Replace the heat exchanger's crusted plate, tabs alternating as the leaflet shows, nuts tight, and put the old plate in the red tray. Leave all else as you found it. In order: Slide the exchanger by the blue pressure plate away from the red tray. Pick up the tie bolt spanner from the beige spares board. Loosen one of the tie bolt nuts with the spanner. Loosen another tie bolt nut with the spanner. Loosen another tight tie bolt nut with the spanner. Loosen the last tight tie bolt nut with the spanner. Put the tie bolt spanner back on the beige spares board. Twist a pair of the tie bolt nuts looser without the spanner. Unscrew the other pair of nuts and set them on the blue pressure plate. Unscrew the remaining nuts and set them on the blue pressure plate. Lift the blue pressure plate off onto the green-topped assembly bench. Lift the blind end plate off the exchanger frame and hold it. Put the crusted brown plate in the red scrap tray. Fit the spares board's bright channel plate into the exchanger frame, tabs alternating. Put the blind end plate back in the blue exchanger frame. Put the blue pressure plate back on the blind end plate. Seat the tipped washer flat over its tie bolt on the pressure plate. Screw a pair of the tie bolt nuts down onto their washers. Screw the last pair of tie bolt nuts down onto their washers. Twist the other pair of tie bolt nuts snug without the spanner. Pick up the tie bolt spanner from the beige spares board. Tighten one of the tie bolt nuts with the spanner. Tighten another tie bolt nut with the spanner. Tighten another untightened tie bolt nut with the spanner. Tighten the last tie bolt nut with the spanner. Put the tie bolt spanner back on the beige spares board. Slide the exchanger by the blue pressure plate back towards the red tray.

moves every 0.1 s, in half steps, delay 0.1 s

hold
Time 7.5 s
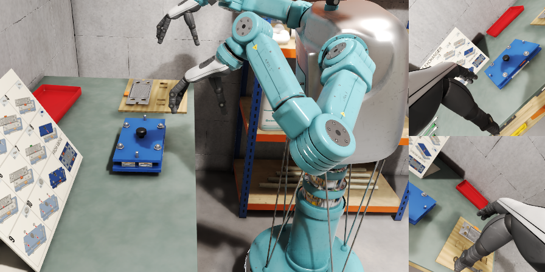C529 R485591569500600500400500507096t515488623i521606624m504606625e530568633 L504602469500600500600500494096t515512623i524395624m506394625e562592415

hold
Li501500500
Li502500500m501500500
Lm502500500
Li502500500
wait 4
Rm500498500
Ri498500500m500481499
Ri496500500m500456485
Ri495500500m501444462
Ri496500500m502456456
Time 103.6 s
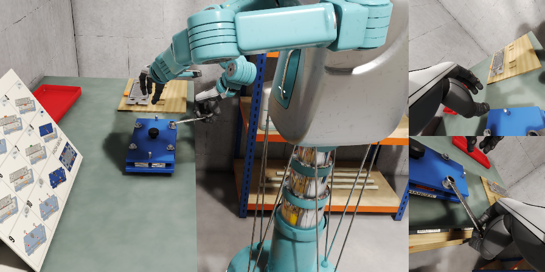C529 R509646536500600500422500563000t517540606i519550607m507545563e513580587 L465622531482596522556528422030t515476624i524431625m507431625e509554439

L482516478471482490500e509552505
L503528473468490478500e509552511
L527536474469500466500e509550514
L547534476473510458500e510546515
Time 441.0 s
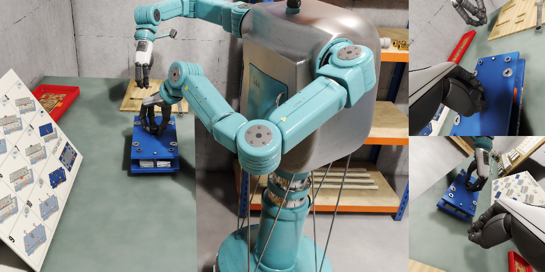C529 R459624557500600499485500401000t514539623i522548625m504550625e494577645 L474638505497600499582502443016t513470624i524440626m505437626e536607434

L500496500
L500496500
L501496499
L501494499
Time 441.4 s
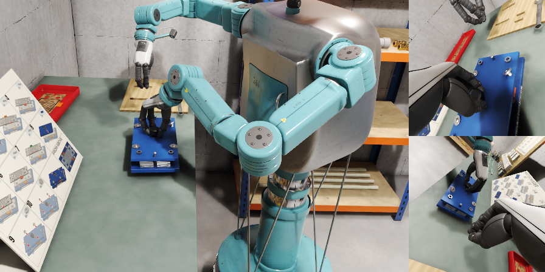C529 R459624557500600499485500401000t514539623i522548625m504550625e494577645 L474639505497600499582502443016t513470624i524440626m505437626e537608435

L501492501
hold
hold
hold
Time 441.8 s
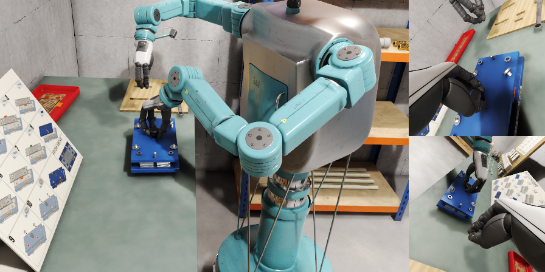C529 R459624557500600499485500401000t514539623i522548625m504550625e494577645 L474640505497600499582502443016t513470624i524440626m505437626e537608435

hold
L501500499t505470488i497516493m500516492
Lt502489497i499506498m500506498
Lt500501500i500499500m500499500
Lt500502500i499499500
Lt500502500i499498500m500498500
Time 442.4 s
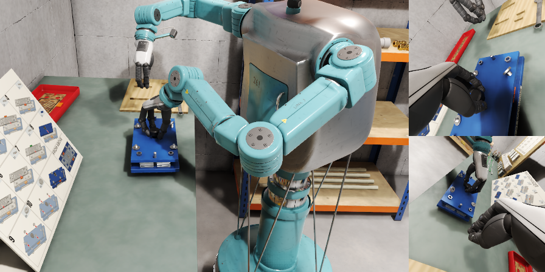C529 R460624557500600499485500401000t514539623i522548625m504550625e494577645 L473640505496600499582502443020t513472624i525438626m504436626e537608435

Lt500502500i499498500m500498500
Lt500505499i499494499m500495499
Lt501510500i500488499m501489499
Lt502512500i500483498m502485498
Lt502507501i500490500m502491499
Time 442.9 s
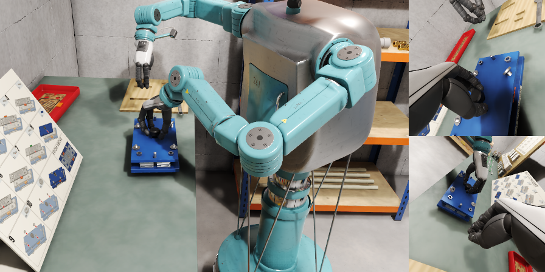C529 R460624557500600499485500401000t514539623i522548625m504550625e494577645 L474639505496600499582502443035t513479624i524429625m505428626e537608434

Li500497500m501498499
Lm500502500
Lt501500500
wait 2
Lt501500500
hold
Ri500502500
L500498500t502500500
L500490500
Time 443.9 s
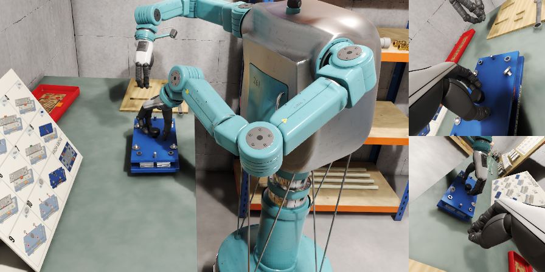C529 R460624557500600499485500401000t514539623i521548625m504550625e494577645 L474639505497600499582502443045t515483624i524423625m506423625e537608434

L500476500t501500500
L499462501t499500500
L503458497500498500500
L518470478500490497500e506480479
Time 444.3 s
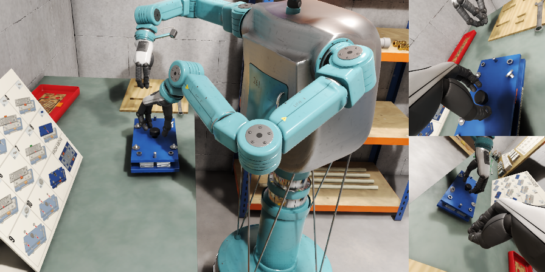C529 R460624557500600499485500401000t514539623i521548625m504550625e494577645 L474634505496600499582502443045t516483624i524423625m506423625e535605434

L531484455501484496500
L539494444503480497500
L537496447503480497500
L523498467500486497500
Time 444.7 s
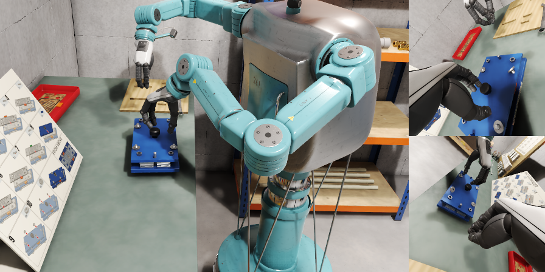C529 R460624557500600499485499401000t514539623i521548625m504550625e494577645 L480631496498600500588502453045t515483624i524423625m506423625e542604426

L509498487
hold
hold
hold
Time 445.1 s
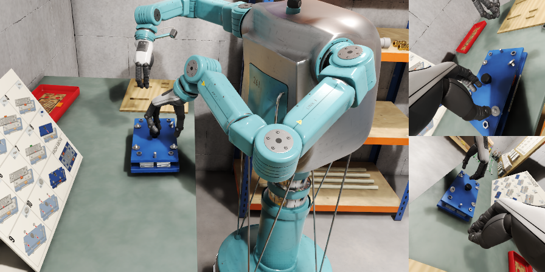C529 R460624557500600499485500401000t514539623i521548625m504550625e494577645 L482631493499600499590500457045t515483624i524423625m506423625e543604425

hold
hold
L497502500
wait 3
R500494500 L500494500
R500480500e501490499 L500480500e506496508
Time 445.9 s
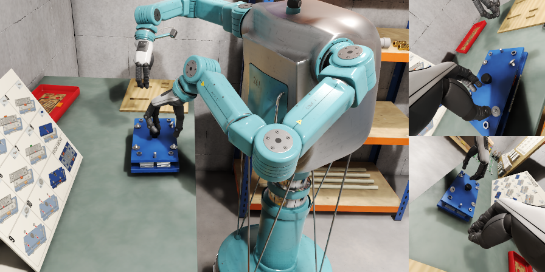C529 R460624557500600499485500401000t514539623i521548625m504550625e494577645 L482631493499600499590500457045t515483624i524423625m506423625e543604425

R501462501e503478500 L501462501e510486518
R501450501e504470498 L501448501e513476521
R501446501501500501500e503470497 L501446501e510470518
R499450499e501474496 L499450499e509468517
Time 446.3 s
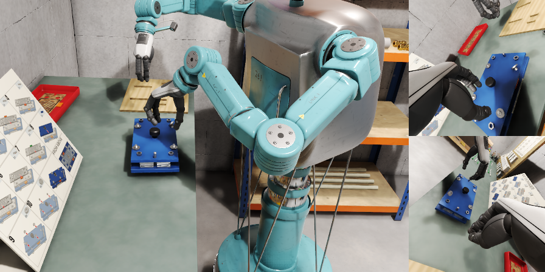C529 R460616557500600499485499401000t514539623i521548625m504550625e495572644 L482622494499600500590501457045t515483624i524423625m506423625e545599429

R499456499e501476496 L500458500e510470515
R500464500e501480496 L500466500e513474515
R500478500e504486496 L500478500e516482515
R499494499e501500496 L499494499e510496512
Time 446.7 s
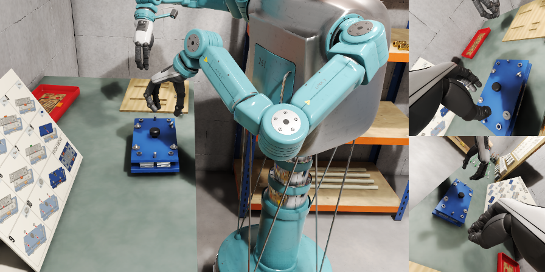C529 R460607557500600500485500401000t514539623i521548625m504550625e495568644 L482613494499600500590500457045t515483624i524423625m506423625e547594432

R499502499
hold
hold
hold
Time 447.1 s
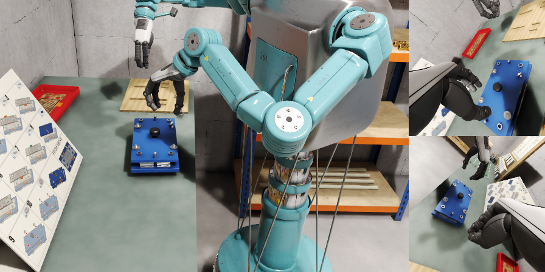C529 R459607557500600500485500401000t514539623i521548625m504550625e495569643 L482614493499600499590500457045t515483624i524423625m506423625e548594433

hold
Lt500503500i499496501m500504499
Lt500511501i497487502m499519489
Lt500521501i495481501m499528473
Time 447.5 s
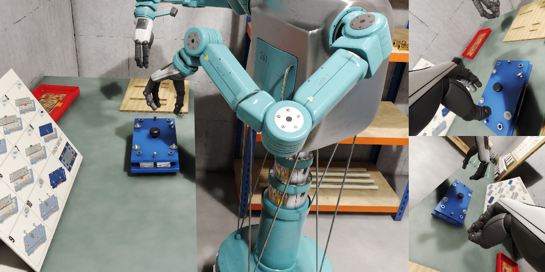C529 R459607557500600500485500401000t514539623i521548625m504550625e495568643 L482614493499600499590500457046t515484624i524421626m506425624e548594433

Lt500525499i494476498m500529458
Lt500519498i494483497m501516462
Lm501504479
Lm501502492
